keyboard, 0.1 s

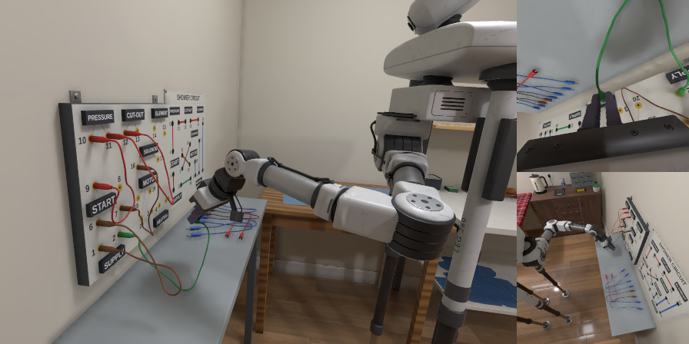R -152 310 710, -56 76 33, -52 -1 -85, 11. Base. Camera 1247, 1 24 97, 100 -6 0

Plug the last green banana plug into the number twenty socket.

> a18 r1 s6 q7 x11
